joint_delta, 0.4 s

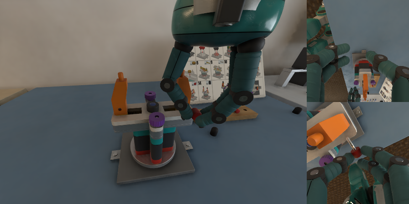R joints 82 51 -60 130 -90 98 32, 315 -99 155, -3 0 -100, -46 -89 2, 6, tips 0 -14 145, 12 12 147, -12 6 146. L joints 78 97 -58 128 -64 73 45, 343 253 224, 0 -31 -95, 100 -7 2, 26, tips 0 22 145, 12 -21 146, -12 -21 146. Torso joints 473. Base. Head -9 30. Camera 197 -15 249, 85 -14 -51, -16 -99 0

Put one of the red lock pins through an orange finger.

R496499496486492497490494t500502499i500495498m500500500 L500500500500500500500499t500500500i500500500m500500500 B500500500 E501500
